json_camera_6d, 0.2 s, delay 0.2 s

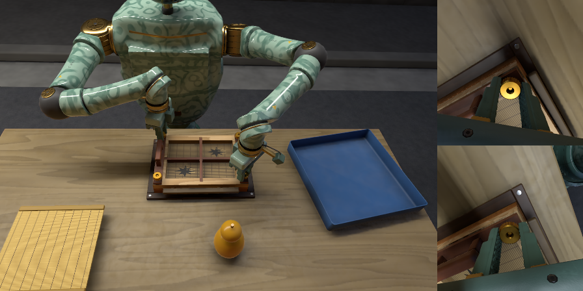R -190 -38 965, -5 66 75, 21 -73 65, 24. L 78 86 879, -5 64 76, -66 55 -51, 25. Base. Camera 800, 5 -65 -76
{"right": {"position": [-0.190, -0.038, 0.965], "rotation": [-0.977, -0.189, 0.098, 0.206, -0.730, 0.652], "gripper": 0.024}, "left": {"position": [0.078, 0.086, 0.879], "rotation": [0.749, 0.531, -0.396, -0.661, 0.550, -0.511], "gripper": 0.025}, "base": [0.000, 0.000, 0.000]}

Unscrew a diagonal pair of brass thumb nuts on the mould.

{"right": {"position": [-0.191, -0.040, 0.962], "rotation": [-0.909, 0.285, -0.304, -0.413, -0.705, 0.576], "gripper": 0.012}, "left": {"position": [0.079, 0.083, 0.874], "rotation": [0.995, 0.103, -0.011, -0.086, 0.757, -0.648], "gripper": 0.012}, "base": [0.000, 0.000, 0.000]}
